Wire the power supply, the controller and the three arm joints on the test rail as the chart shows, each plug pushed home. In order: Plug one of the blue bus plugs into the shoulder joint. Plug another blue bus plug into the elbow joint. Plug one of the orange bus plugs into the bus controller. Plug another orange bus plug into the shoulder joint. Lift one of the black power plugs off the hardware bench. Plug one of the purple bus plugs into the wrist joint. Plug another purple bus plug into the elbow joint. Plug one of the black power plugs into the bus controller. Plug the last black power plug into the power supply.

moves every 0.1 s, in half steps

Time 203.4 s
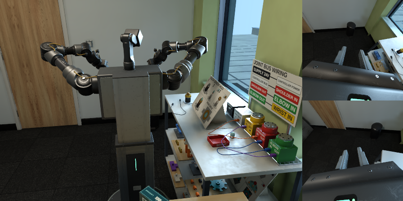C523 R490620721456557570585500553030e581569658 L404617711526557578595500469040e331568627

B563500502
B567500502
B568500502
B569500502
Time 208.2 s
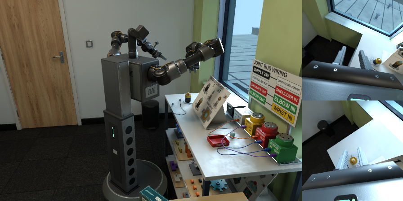C523 R582637727517577561596500473030e599568630 L528618784577557529535500406040e420568791

R461578516461492510500e476498591
R461578515463492509496e474506592
R459578515463492509500
R459578515461492510500
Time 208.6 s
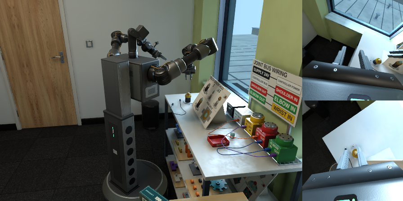C523 R574653730508592539598500479026e594569648 L528618784577557529535500406040e420568791

R461576516460492508500
R461574516462490508500
R461574515461490506500
R462574512461492506500
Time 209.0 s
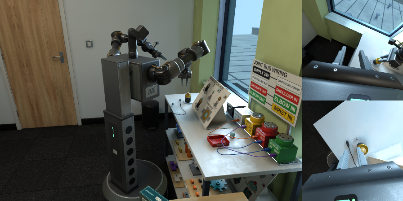C523 R566669734502599512599500485026e585576668 L528618784577557529535500406040e420568791

R462572514463492505500
R466568512465492504500
R472554512471494504500
R480536509481496502500
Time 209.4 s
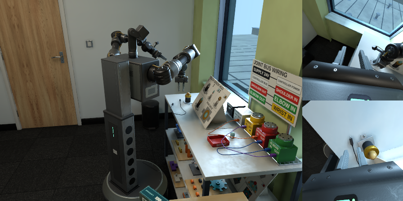C523 R560681736499600490599500490026e571586686 L528618784577557529535500406040e420568791

R488518503491498499500
hold
R502500499500500500500
hold
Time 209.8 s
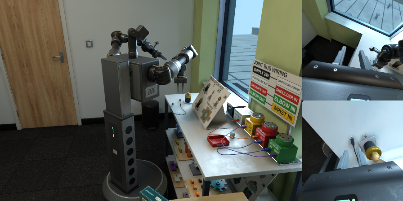C523 R559683736499599486600500491026e568588689 L528618784577557529535500406040e420568791

hold
R499522494
R500544489500502500497
R501560487
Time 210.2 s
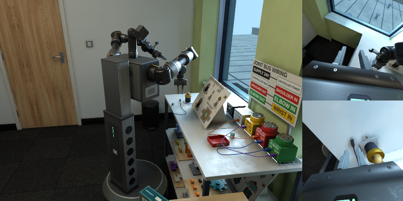C523 R559689735499599486600500490023e568591690 L528618784577557529535500406040e420568791

R502564488500504500500
R501556491
R498544494
R498534494
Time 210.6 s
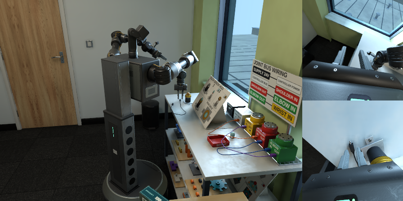C523 R559699733498599486599500489023e570599690 L528618784577557529535500406040e420568791

R498530494
R501520497
hold
hold
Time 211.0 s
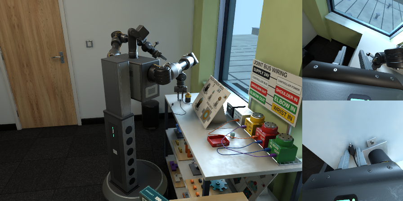C523 R559703733498599486599500489023e570602690 L528618784577557529535500406040e420568791

R499498498500500500477
hold
hold
hold
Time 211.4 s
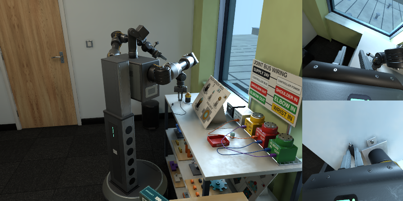C523 R559703733498599486599500489012e570602690 L528618784577557529535500406040e420568791

hold
hold
R498478501
R498454501 L501502497
R496430500e501442491 L503514486498494505500
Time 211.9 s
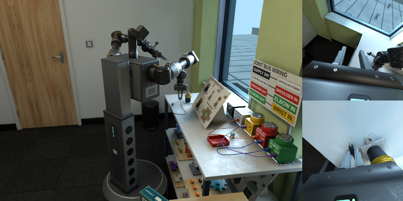C523 R558697733498599486599500489012e570599690 L528618784577557529536500407040e420568791

R493418499500504500500 L505530470495488513500
R494416492502516499500 L507546451492484521500
R497426484504528500500 L512558441489478526500
R502442480504534500500 L514562435486476528500
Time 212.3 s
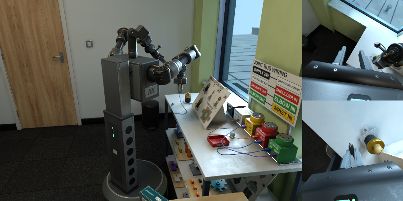C523 R557681731497599489597500476012e573587685 L530628774563570533547500412040e435562786

R507452480504538498500 L512566432484474529500
R512460482502538499500 L508566431483474527500e616478442
R516468482502538499500 L508566431483474527500e609488440
R524476481500538500500 L510566431481476526500
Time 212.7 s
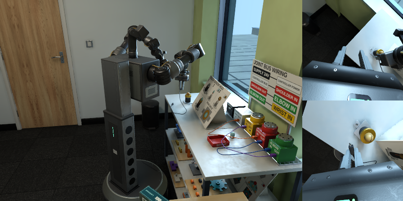C523 R560673727496600492587500450012e579583678 L532642760543584534562499422040e459557775

R531482480500538500500e522484469 L511566430481476526500
R534486479500538500500e519476468 L511564430480476524500
R538488477498538501500 L509564429477474523500
R544490475498538501500 L508564427476474521500
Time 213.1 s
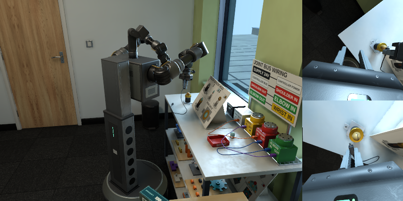C523 R567671723493599493570500429012e583579672 L534655746523594526575500434040e477562766

R545494474499536503500 L511564428476476519500
R549494473497536503500 L512562427476476519500
R549494473497534503500 L512562425473476518500
R540494476499528503500 L512562425472476516500
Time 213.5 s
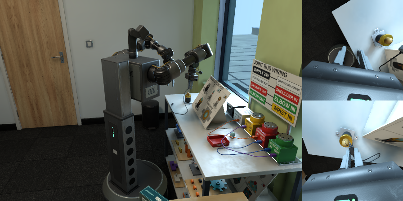C523 R577669717489599494551500414012e590581664 L537668731507599511586500448040e489573761

R527496482498518501500 L512562427472476516500
R514498492498508501500 L512560427473476514500
R506500498 L512556432474478511500
L510544446478482509500
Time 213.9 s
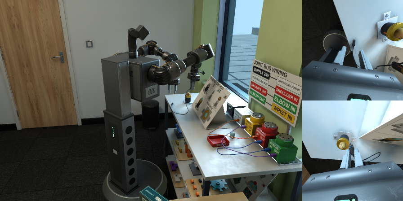C523 R580669716488599494546500411012e592581661 L540680717497600492593500463040e496587758

L508530462485488506500
L504516479492492501500
hold
hold
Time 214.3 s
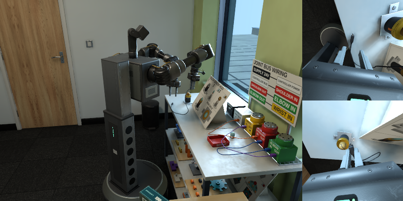C523 R580669716488599494546500411012e592581661 L540683713496599487595500467040e498593758

hold
R500498500500502500500
L500502500
L498518501500498500500e502506499
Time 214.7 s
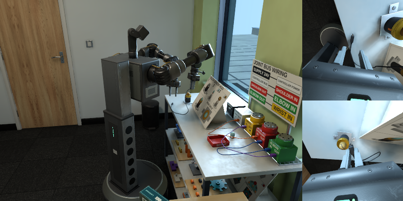C523 R580669716488599494545500411012e592581661 L540683713496599487595500467040e498593758

L496538500500496500500
L494556501500494500500
L494566502500492500500
L496560500
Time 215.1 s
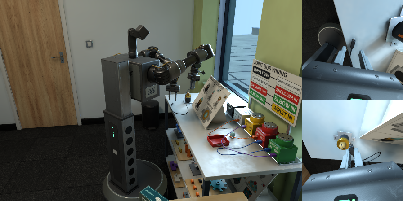C523 R580669716488599494545500411012e592581661 L539695713496599487596500472040e499600758

L497548497
L498536494500498500500
L498530494
L499518498500500500500
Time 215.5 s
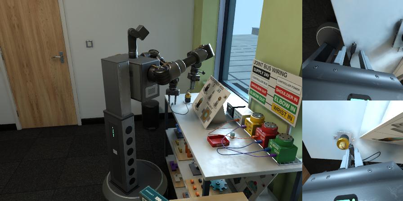C523 R580669716488599494545500411012e592581661 L539702712496599487596500473040e500606758

L500506500
L500500500
L499500498500500500460
hold
hold
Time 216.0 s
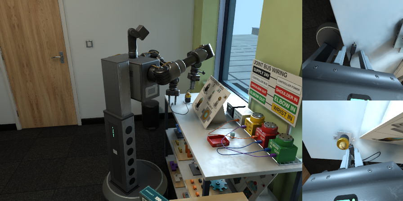C523 R580669716488599494545500411012e592581661 L539703712496599487596500472039e500607757

hold
hold
hold
hold
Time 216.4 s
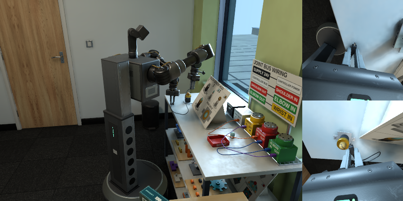C523 R580669716488599494545500411012e592581661 L539703712496599487596500472012e500607757

hold
R500496500 L500494500
R500482500e500478500 L500482500e500478500
R498464501e500460500 L500464500e500460500
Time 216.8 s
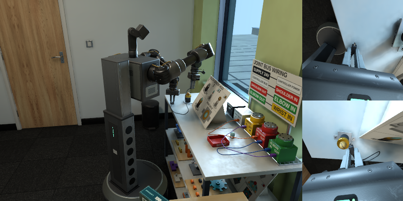C523 R580667716488599494545500411012e592580661 L539700712496599486596500472012e500605757

R498450501e500448500 L500450500e500448500
R497450499e500450500 L497450499e500450500
R499454498e500454500 L498454501e500454500
R500470500e500468500 L500470500e500468500
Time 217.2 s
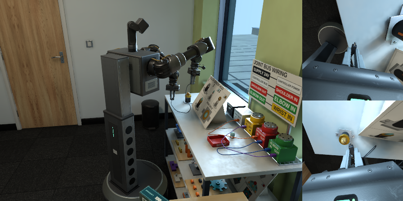C523 R580658716488599494545500411012e592569661 L539691712496599487596500472012e500595757

L501486502
hold
R500498500
hold
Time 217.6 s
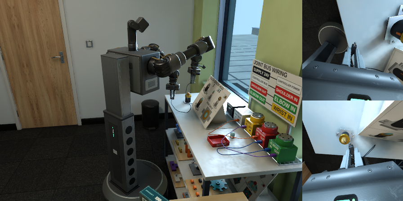C523 R580656716488599494545500411012e591568661 L539690713496599487596500472012e500593757

hold
R499484492502498495500 L502482506505506496500
R500466485506496489500 L507464512510512493500
R499446477509496485500e499444461 L512442519515520489500
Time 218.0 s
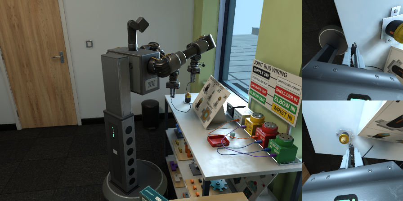C523 R580652714493600496547500412012e592565659 L540685714498600491594499467012e500590757

R498436470510496483500e494430455 L513428521521526487500
R498426466511496480500e491430449 L515420526523528484500
R501422462512494477500e493436442 L516420528523528484500
R510420461512494477500e492440436 L518420527522528484500
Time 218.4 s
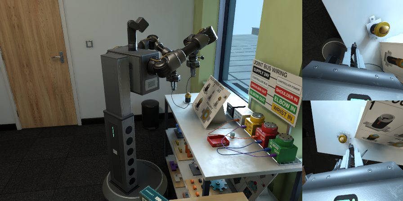C523 R580637707508600505550501413012e591551648 L543669720510599506586495449012e499575755

R515422459514494477500e484434433 L520418526522528484500
R522426454514494477500e479432426 L522418526522528484500
R527428451514492477500e483442418 L524416527523528484500
R533432449515492478500e490462415 L528416529523528482500
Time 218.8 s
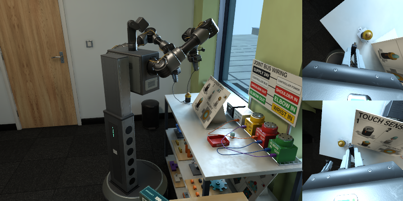C523 R585622698523596516554501416012e588538633 L548652725523596518573496432012e495560752

R541436448515494478500 L534414529520528481500
R543438447515494478500 L541414530519526479500
R544438446515492478500 L546414532518526477500
R544440446515492478500 L551414533518526475500
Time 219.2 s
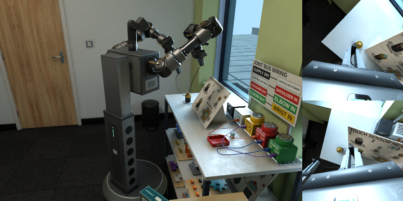C523 R594609687536589528559502419012e588535614 L556635732541588525558496419012e489549752

R547440447514494477500 L556410535518526475500
R548440449514494477500e493510407 L562408534517524473500e465466510
R551444450515494478500e493518407 L567410535516524471500e467474514
R557448450513496479500 L574410536513524469500e470484521
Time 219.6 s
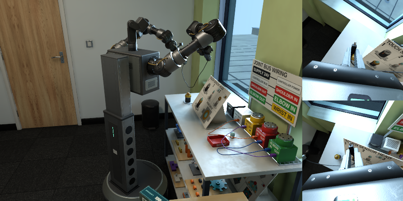C523 R604597676547579539563501422012e587538594 L569616739561575526542497409012e482542754

R564456451514498481500 L576412535513522469500
R575464457512502482500 L577410537513522469500
R581476461510504483500 L577412537511524469500
R585484466511506485500 L583418536511524469500
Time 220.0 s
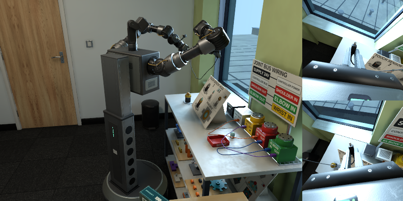C523 R620591668557569545562500422012e589547579 L585598746579559520526498404012e477542759

R586490472509508485500 L587426537511522469500
R587494474508508488500 L598446532509518470500e524534505
R586498477508508488500 L608466528507514471500
R580502479507508491500 L610486523504510474500
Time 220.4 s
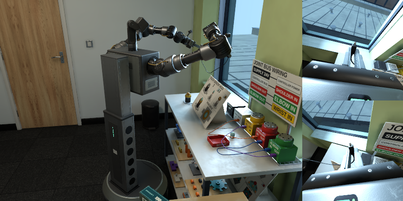C523 R637590663564562545558500418012e591558573 L605588752590541513515500401012e482548760

R572502480507508491500 L604498519502506480500
R556500485506506493500 L583504517502504484500
R539500490504504494500 L556504509502504488500
R517498495 L526502504
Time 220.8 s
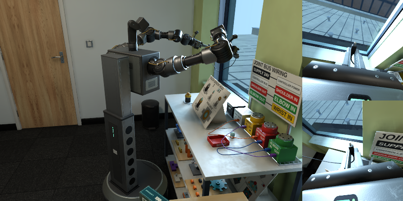C523 R649590660569558545555500416012e593563571 L621588755594532511511501401012e492559756

L507502501498500496500
R498496501
R498498501
hold
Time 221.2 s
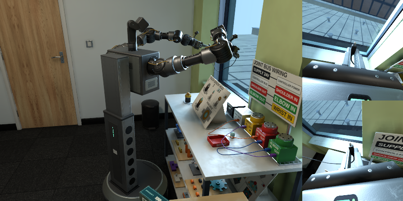C523 R648590660569557545554500416012e593564571 L621588756594531511512500401012e493561756

hold
hold
L499500498
hold
L500500500
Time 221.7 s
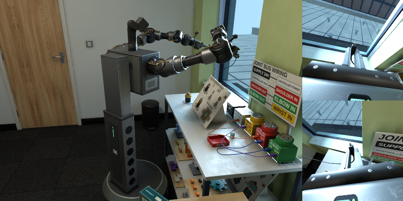C523 R648590660569557545554500416012e593564571 L621588755594531511512500401012e493561755

hold
hold
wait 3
R501520493498504505500 L502512484500502500500
R503544481496508510500 L505526465500506500500
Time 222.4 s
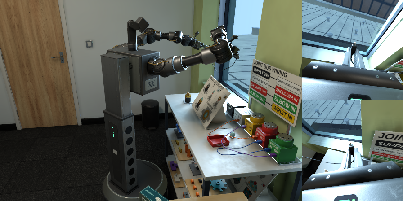C523 R649592659568559543553500415012e593564571 L621590753595531510511500401012e493561755

R506572469493510518500 L507538451500508500500
R508592462489512524500e506516499 L508540447502508499500
R508602457488514527500e506512504 L509542444500508500500
R507604456486516528500 L507540445500508500500
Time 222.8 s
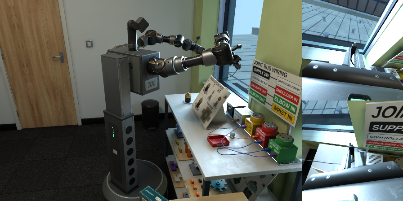C523 R650611651560573532545502411012e594567571 L623598742595531505505500400012e496565754

R505604455488516527500 L506540447500508500500
R505604455488516527500 L506540447500508500500
R503606455486516528500 L509542444500508500500
R501602456487516530500e512510519 L509540444500508500500
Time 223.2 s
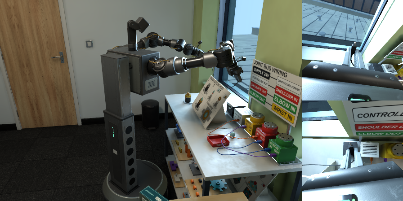C523 R651633642548586519534501406012e596572573 L625606731595531500500500400012e500570751

R495598458489516531500 L507540445500508500500
R491590463490516533500 L505538446500510500500
R483582466490514533500 L505540446500510500500e518520477
R480576467492514532500 L508542447499508498500
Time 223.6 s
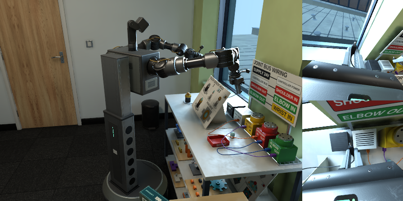C523 R649651634528596508524501403012e599574577 L627615720595531493493500400012e503574747

R478572468493514534500 L508540447500508500500
R477568471493514534500 L507540445500508500500
R474566474493512534500 L506534454500506500500
R471562478494510533500 L504530464500506500500
